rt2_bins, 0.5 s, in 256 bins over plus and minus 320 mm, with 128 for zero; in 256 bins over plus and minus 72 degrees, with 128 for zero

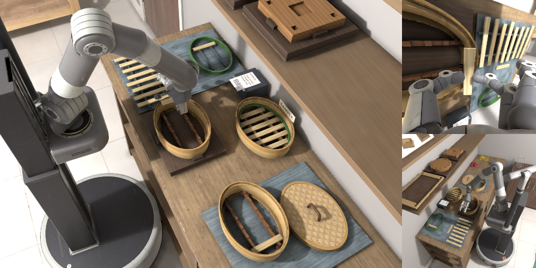R 459 51 941, -1 47 -88, -5 88 47, 15, tips 0 -21 158, 30 108 169, 0 17 160, -30 108 169. Base. Camera 148 -1014 2134, 23 57 -79, 93 -37 0

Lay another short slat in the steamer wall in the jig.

0 123 122 121 129 128 128 255 128 128 128 128 128 128 128 128 128 128 128 128 128 128 128
